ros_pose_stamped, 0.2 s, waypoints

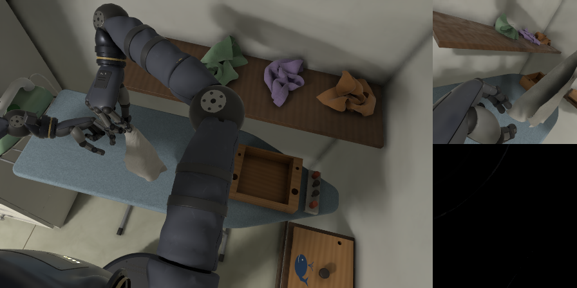R 423 -11 1247, -21 -28 -93, -97 19 16, 0, tips 13 42 124, 22 48 125, 6 51 128, -10 43 56, -22 42 51. L 441 97 1064, -33 -79 -51, -93 38 0, 25, tips 15 -27 124, 24 -67 125, 7 -67 126, -10 -41 66, -21 -40 60. Base. Camera 120 -253 1833, 47 5 -88, 22 -97 7
right_pose: {position: {x: 0.4232, y: -0.0108, z: 1.2468}, orientation: {x: 0.634, y: -0.752, z: 0.041, w: 0.176}}
right_gripper: {position: 0.0000}
right_thumb: {thumb_x: 0.0127, thumb_y: 0.0422, thumb_z: 0.1243}
right_index: {index_x: 0.0224, index_y: 0.0479, index_z: 0.1249}
right_middle: {middle_x: 0.0055, middle_y: 0.0510, middle_z: 0.1277}
right_ring: {ring_x: -0.0101, ring_y: 0.0426, ring_z: 0.0556}
right_little: {little_x: -0.0217, little_y: 0.0417, little_z: 0.0508}
left_pose: {position: {x: 0.4412, y: 0.0966, z: 1.0643}, orientation: {x: 0.485, y: -0.723, z: 0.274, w: 0.409}}
left_gripper: {position: 0.0250}
left_thumb: {thumb_x: 0.0150, thumb_y: -0.0269, thumb_z: 0.1243}
left_index: {index_x: 0.0235, index_y: -0.0666, index_z: 0.1252}
left_middle: {middle_x: 0.0066, middle_y: -0.0671, middle_z: 0.1256}
left_ring: {ring_x: -0.0099, ring_y: -0.0406, ring_z: 0.0660}
left_little: {little_x: -0.0211, little_y: -0.0395, little_z: 0.0596}
base: {forward: 0.0000, left: 0.0000, turn_left: 0.000}

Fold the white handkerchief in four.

right_pose: {position: {x: 0.4234, y: -0.0109, z: 1.2468}, orientation: {x: 0.635, y: -0.751, z: 0.041, w: 0.176}}
right_thumb: {thumb_x: 0.0182, thumb_y: 0.0668, thumb_z: 0.1136}
right_index: {index_x: 0.0195, index_y: 0.0361, index_z: 0.1195}
right_middle: {middle_x: 0.0048, middle_y: 0.0352, middle_z: 0.1188}
right_ring: {ring_x: -0.0103, ring_y: 0.0428, ring_z: 0.0553}
right_little: {little_x: -0.0212, little_y: 0.0414, little_z: 0.0511}
left_pose: {position: {x: 0.4290, y: 0.0731, z: 1.0674}, orientation: {x: 0.493, y: -0.715, z: 0.283, w: 0.408}}
left_gripper: {position: 0.0248}
left_thumb: {thumb_x: 0.0150, thumb_y: -0.0271, thumb_z: 0.1243}
left_index: {index_x: 0.0236, index_y: -0.0666, index_z: 0.1250}
left_middle: {middle_x: 0.0066, middle_y: -0.0670, middle_z: 0.1256}
left_ring: {ring_x: -0.0100, ring_y: -0.0403, ring_z: 0.0654}
left_little: {little_x: -0.0212, little_y: -0.0395, little_z: 0.0593}
